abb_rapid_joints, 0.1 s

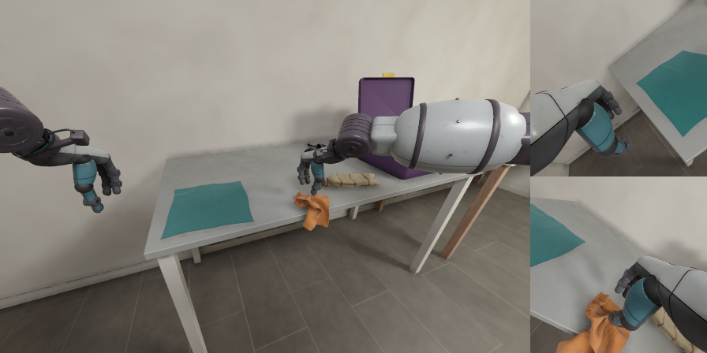R joints -24 114 61 112 67 -52 52, 798 -337 869, 9 1 -100, 99 6 9, 43, tips 21 27 153, 30 90 155, 6 90 155. L joints 122 58 -68 111 65 -82 47, 792 258 934, 1 0 -100, -100 6 -1, 56, tips 21 -20 153, 30 -96 155, 5 -96 155. Torso joints 236. Base. Head -16 28. Camera 279 -25 1210, 85 -24 -47, -28 -96 0
T_ROB_R: MoveAbsJ [-24.3,114.0,61.1,111.6,66.5,-52.0,51.8], vmax, fine, tool0;
T_ROB_R: g_MoveTo 42.8;
T_ROB_R: Set_thumb [21.0,26.6,153.5];
T_ROB_R: Set_index [29.9,89.7,154.5];
T_ROB_R: Set_middle [5.7,89.9,154.6];
T_ROB_L: MoveAbsJ [121.9,57.9,-67.6,110.8,65.0,-81.6,46.9], vmax, fine, tool0;
T_ROB_L: g_MoveTo 56.2;
T_ROB_L: Set_thumb [21.0,-19.7,153.3];
T_ROB_L: Set_index [29.8,-96.2,154.9];
T_ROB_L: Set_middle [5.5,-96.5,154.8];
Set_torso [235.9];
Set_base [0.0,0.0,0.0];
Set_head [-16.1,27.8];

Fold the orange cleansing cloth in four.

T_ROB_R: MoveAbsJ [-24.4,109.4,63.1,117.2,58.1,-50.9,56.5], vmax, fine, tool0;
T_ROB_R: g_MoveTo 59.3;
T_ROB_R: Set_thumb [21.0,17.6,153.5];
T_ROB_R: Set_index [29.9,98.7,154.5];
T_ROB_R: Set_middle [5.7,97.7,154.6];
T_ROB_L: MoveAbsJ [121.9,57.9,-67.6,110.9,65.0,-81.6,46.9], vmax, fine, tool0;
T_ROB_L: g_MoveTo 55.9;
T_ROB_L: Set_thumb [21.1,-19.4,153.3];
